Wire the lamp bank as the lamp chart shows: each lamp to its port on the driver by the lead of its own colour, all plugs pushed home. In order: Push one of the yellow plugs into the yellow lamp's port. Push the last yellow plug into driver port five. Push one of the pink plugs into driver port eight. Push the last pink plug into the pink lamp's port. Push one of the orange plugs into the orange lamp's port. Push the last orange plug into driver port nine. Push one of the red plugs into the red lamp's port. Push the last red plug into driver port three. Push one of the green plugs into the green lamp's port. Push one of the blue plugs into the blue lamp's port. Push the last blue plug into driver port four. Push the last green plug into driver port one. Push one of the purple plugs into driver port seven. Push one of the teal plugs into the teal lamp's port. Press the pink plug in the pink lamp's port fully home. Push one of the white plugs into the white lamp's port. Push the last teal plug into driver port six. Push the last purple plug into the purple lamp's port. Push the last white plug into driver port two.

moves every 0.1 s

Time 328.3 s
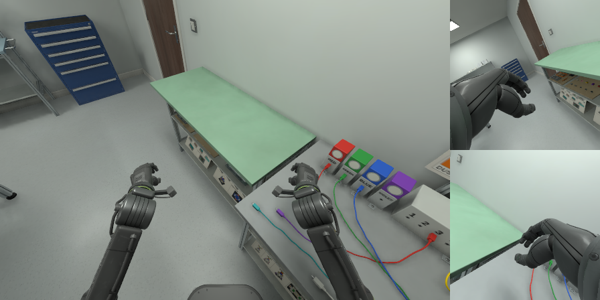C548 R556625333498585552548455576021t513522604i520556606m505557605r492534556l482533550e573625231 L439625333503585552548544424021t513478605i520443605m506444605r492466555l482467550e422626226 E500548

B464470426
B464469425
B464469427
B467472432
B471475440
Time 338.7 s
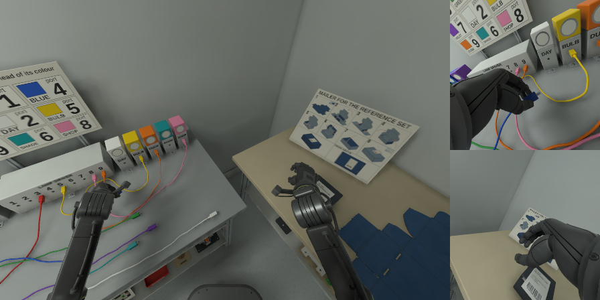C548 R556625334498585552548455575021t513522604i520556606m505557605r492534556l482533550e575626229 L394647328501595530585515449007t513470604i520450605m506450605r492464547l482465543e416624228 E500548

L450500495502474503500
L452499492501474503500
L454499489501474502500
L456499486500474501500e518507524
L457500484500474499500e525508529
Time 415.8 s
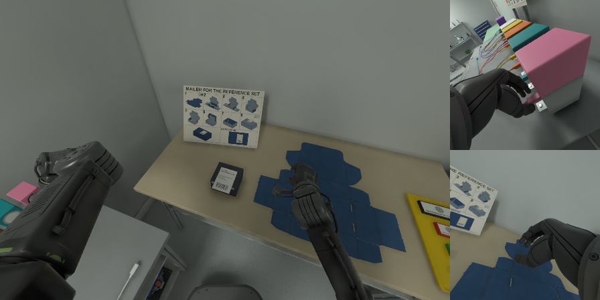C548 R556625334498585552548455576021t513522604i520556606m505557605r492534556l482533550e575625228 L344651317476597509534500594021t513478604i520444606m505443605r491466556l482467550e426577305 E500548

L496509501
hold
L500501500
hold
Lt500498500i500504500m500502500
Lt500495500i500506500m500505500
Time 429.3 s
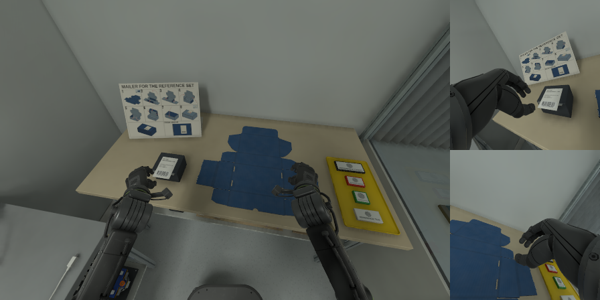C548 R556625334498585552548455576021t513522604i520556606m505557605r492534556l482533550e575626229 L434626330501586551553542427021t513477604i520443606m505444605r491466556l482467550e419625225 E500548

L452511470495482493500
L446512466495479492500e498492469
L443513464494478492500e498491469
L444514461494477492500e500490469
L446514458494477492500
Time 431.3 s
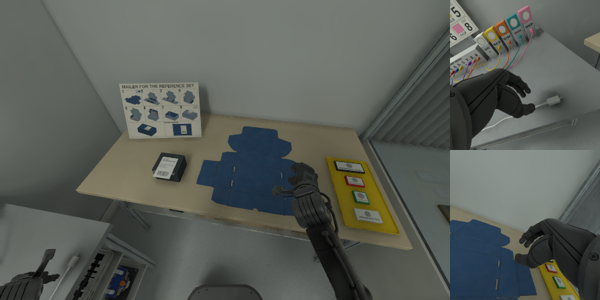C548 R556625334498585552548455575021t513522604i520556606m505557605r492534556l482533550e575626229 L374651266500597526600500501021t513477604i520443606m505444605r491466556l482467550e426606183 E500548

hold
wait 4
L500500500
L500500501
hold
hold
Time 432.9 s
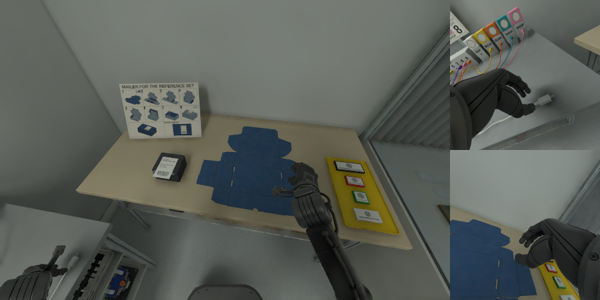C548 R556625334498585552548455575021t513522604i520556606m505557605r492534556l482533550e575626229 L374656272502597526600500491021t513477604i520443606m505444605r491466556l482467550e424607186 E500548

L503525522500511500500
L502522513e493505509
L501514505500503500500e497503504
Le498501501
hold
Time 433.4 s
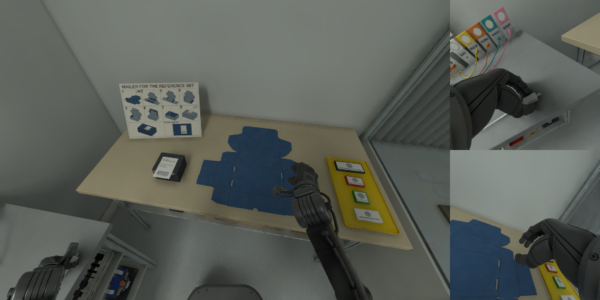C548 R556625334498585552548455575021t513522604i520556606m505557605r492534556l482533550e575626229 L375663276504597525599500483021t513477604i520443606m505444605r491466556l482467550e421609190 E500548

Lm500500501
Lt500498500i500504500m500501501
Lt500496501i500506500m500504501
Lt500496500i500506499
Lt500495500i500506500m500505500
Lt500494500i500506500m500505500
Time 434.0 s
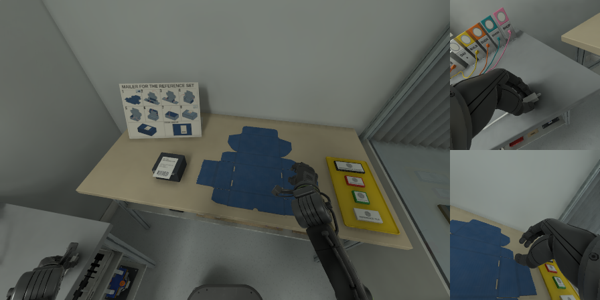C548 R556625334498585552548455575021t513522604i520556606m505557605r492534556l482533550e575626229 L375663276504597526599500483012t513474605i520450605m506447605r491466556l482467550e420609190 E500548

Lt500499500i500501500m500505500
Lt500498499i500501499m499500500
Lt501489496i499507497m499503498r500500499l500500499
Lt502479492i498511496m499507496r500500497l500500498
Lt503474489i497514495m500511495
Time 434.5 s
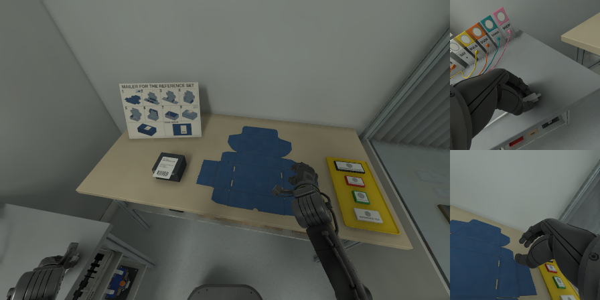C548 R556625334498585552548455575021t513522604i520556606m505557605r492534556l482533550e575626229 L375663276504597525599500483008t512472604i520451605m505450604r491466555l482467549e420609190 E500548

Ll501500498
Lr500500498l501500498
Li498514494r500500498
Lr500500498l500500498
hold
Lr500500498l500500498
hold
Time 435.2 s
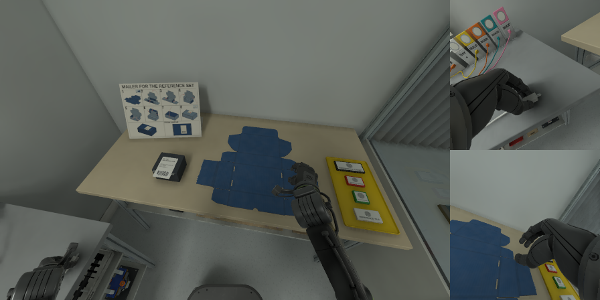C548 R556625334498585552548455575021t513522604i520556606m505557605r492534556l482533550e575626229 L375663276504597526599500483007t512471604i519452605m506450604r492467550l482467545e421609190 E500548

L501495500
L501486500r500499498l500499499
L500476500t503479491i498512495m498509496l500499499
L500469499t503483493i499510496m498507497l500499499
L500468499r500499499l500499499
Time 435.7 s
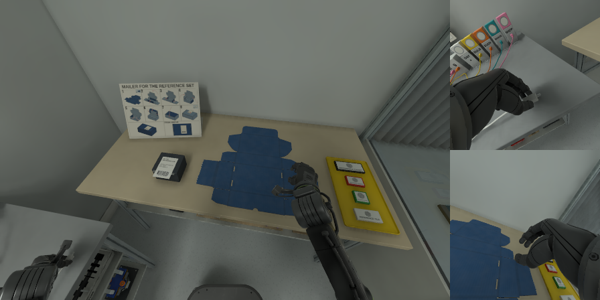C548 R556625334498585552548455575021t513522604i520556606m505557605r492534556l482533550e575626229 L375655276504597526599500483008t512471604i520452605m505450604r492466548l482466543e420608189 E500548

L501471500t503481493e490491496
L501478500t503478491i497511495m500509496r500499499
L500487500t503482494i497509497m500507497r500499499
hold
Li498510497
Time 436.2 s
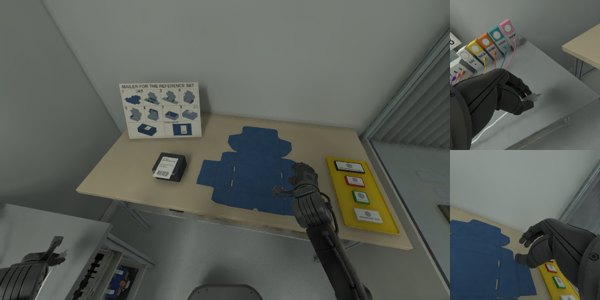C548 R556625334498585552548455575021t513522604i520556606m505557605r492534556l482533550e575626229 L375649276505597525599500483008t512471604i519451606m505450605r492464547l482465543e417605187 E500548

Li499511496
hold
hold
hold
B500504504
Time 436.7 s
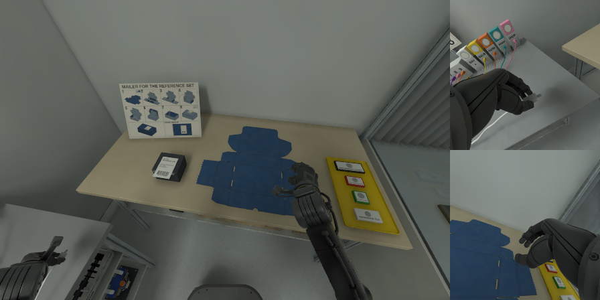C548 R556625334498585552548455575021t513522604i520556606m505557605r492534556l482533550e575626229 L375649276504597526599500483008t512471605i521452606m505450605r492464547l482465543e417605187 E500548

B500514516
B501527532
B501540546
B500550556
B499555563
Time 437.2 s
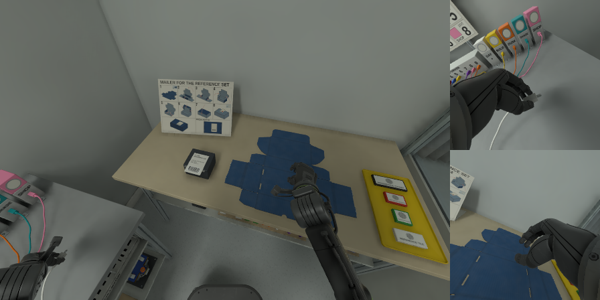C548 R555625334498585552548455576021t513522604i520556606m505557605r492534556l482533550e577626227 L374649276504597525599500483008t512471605i521452606m505450605r492464547l482465543e418605189 E500548

B499557565
B500554562
B500548555
B500539545
L504498500500500501500 B500527531
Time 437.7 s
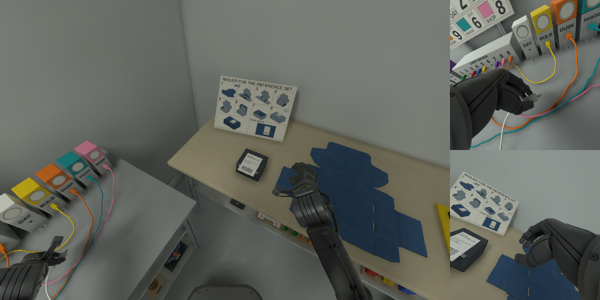C548 R557625334498585552548455575021t513522604i520556606m505557605r492534556l482533550e578626228 L376649276505597525599499483008t512471605i521452606m505450605r492464547l482465543e420605188 E500548

B500513515
hold
hold
hold
hold
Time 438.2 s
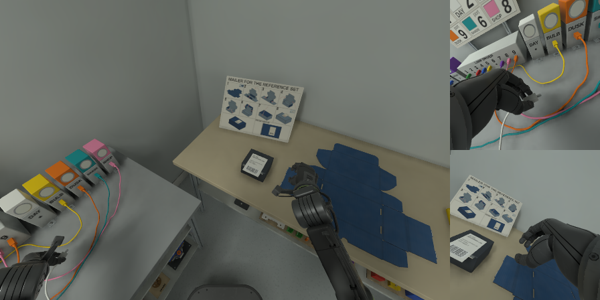C548 R556625334498585552548455575021t513522604i520556606m505557605r492534556l482533550e574626229 L375648276504597525599500483008t512471605i521452606m505450605r492464547l482465543e416606187 E500548

hold
hold
hold
hold
L494498501500496502500
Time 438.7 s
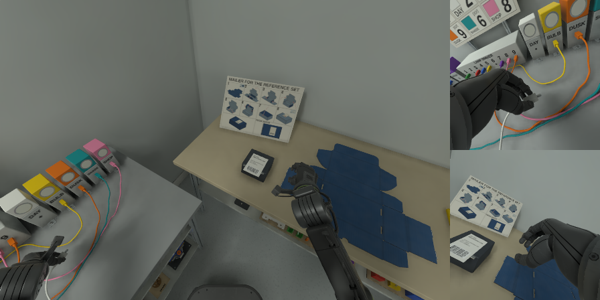C548 R556625334498585552548455575021t513522604i520556606m505557605r492534556l482533550e575626229 L375649276504597525599500483008t512471605i521452606m505450605r492464547l482465543e417606188 E500548

L484498501500491504500
L473498503500485506500
L466498503500481508500
L464497504500478509500t504481492i497512495e497520529
L465497503500477509500t504478491i497513495m500509496
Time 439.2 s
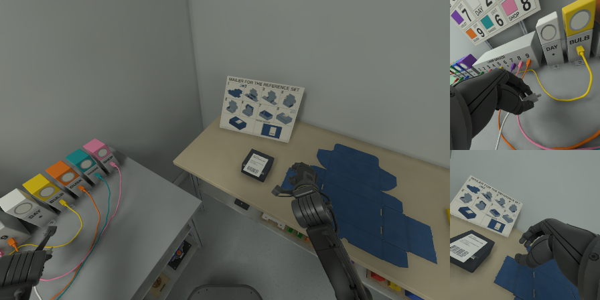C548 R556625334498585552548455575021t513522604i520556606m505557605r492534556l482533550e575626229 L363648278489596525599509506008t513471604i521452606m505450605r492464547l482465543e417611195 E500548

L468496503500476509500t505476489i496514494m500510495e514530543
L473497502499476508500t505475489i496515494e539543560
L479498502499475506500e556546576
L486500502498475504500t504476489e556537583
L492501504499475502500e549524586
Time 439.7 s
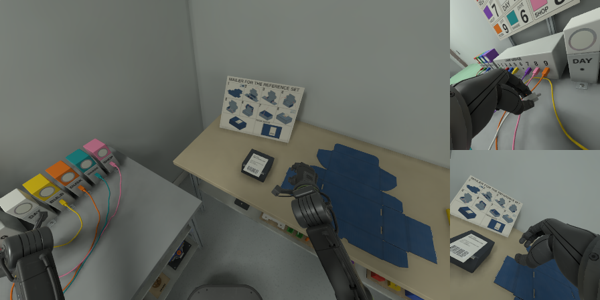C548 R556625334498585552548455575021t513522604i520556606m505557605r492534556l482533550e575626229 L352647278474595518590518539007t514471604i519451606m506450604r492464547l482465543e430626219 E500548

L496502507499475501500e541513586
L499502511500475499500e534503586
L501501516502476497500e527494585
L503501523503476495500e520485584
L504501528505477494500e513478581
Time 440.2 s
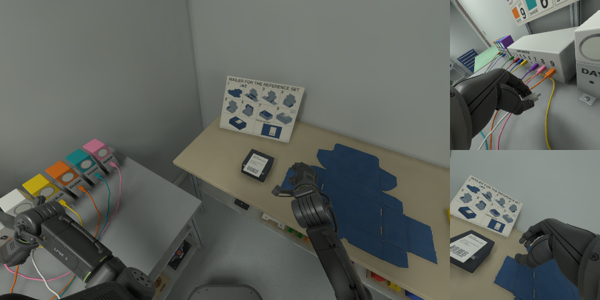C548 R556625334498585552548455575021t513522604i520556606m505557605r492534556l482533550e575626229 L351647284472595511572513568007t514471604i519451606m506450604r492464547l482465543e443628253 E500548

L504501533506477494500e507471576
L504501536507479494500e502468569
L503501532506482494500e498469555
L502500526505487495500t502476490e497475540
L501499515503492497500t502480492i498514494m498508497e497484523
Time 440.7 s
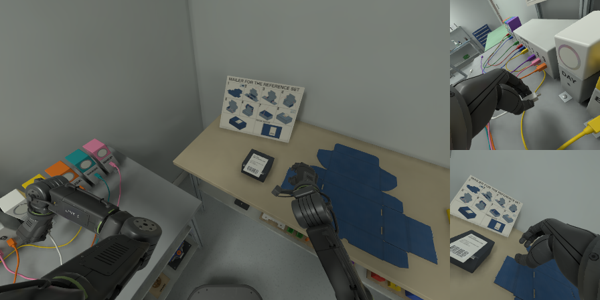C548 R556625334498585552548455575021t513522604i520556606m505557605r492534556l482533550e575625228 L352648297477597513553501585007t513471604i519451606m506450604r492464547l482465543e444616279 E500548

L501499507t501483494i498512495m499506498
hold
hold
Lt503482493m499507497
hold
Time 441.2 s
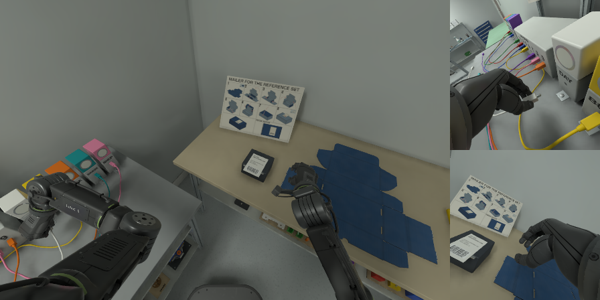C548 R556625334498585552548455575021t513522604i520556606m505557605r492534556l482533550e575626228 L352648298478597513551500586008t512471604i519452606m506450605r492464547l482465543e444614282 E500548

hold
hold
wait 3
L493504503500496500500
L485508507500493499500e481487514
L478511512500490499500e472479521
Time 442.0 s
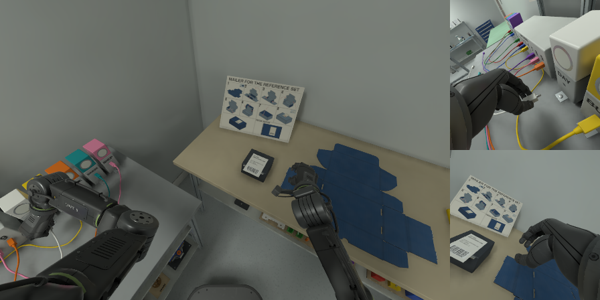C548 R556625334498585552548455575021t513522604i520556606m505557605r492534556l482533550e575626229 L351649299478597512548500588008t512471604i519452606m505450605r492464547l482465543e441613283 E500548

L475510514500490498500t503481493e468475523
L477507514500493499500t504479492i498513495m500509496e470476520
L480503511t504477490i498514494m499510495e476479516
L486500508t504475489e484483512
L491499505m499510495e489487509
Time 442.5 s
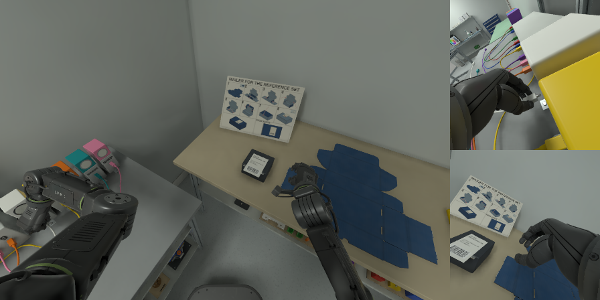C548 R556625334498585552548455576021t513522604i520556606m505557605r492534556l482533550e575625228 L342653304478597509540500592007t512471604i520452606m505450605r492464547l482465543e431604291 E500548

L494499504t504479491i498513495m500509496e492490507
L495499503t503483494i498511496m500507497e494491506
L496499502e496492506
L497500502t504481493m500508496e495493505
L498500502t505478491i497512495m500509495
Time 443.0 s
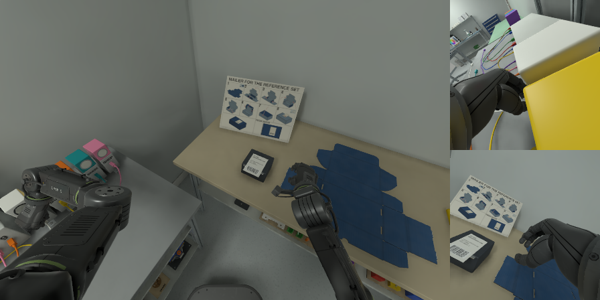C548 R556625334498585552548455575021t513522604i520556606m505557605r492534556l482533550e575626228 L339653306478597510540500592008t511471604i520452606m505450605r492464547l482465543e428600293 E500548

Lt506476490i497513494m500510495
Lt506475489i497514494m499511495
L498500501
hold
hold
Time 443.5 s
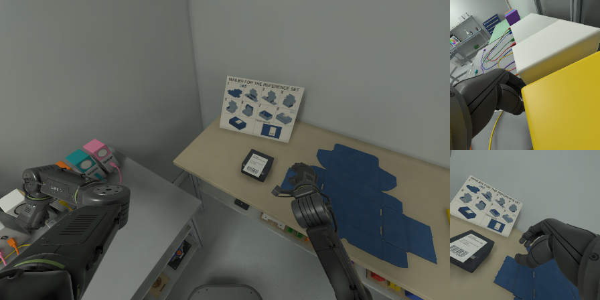C548 R556625334498585552548455575021t513522604i520556606m505557605r492534556l482533550e575626229 L339653306478597509540500592007t511471604i521452606m504450605r492464547l482465543e427600294 E500548

L503500498
L507499495e511499505
L508498495e512497506
L507497496t506479491i496513494m500510495e509495507
L504497498t505481493i496512495m500508496
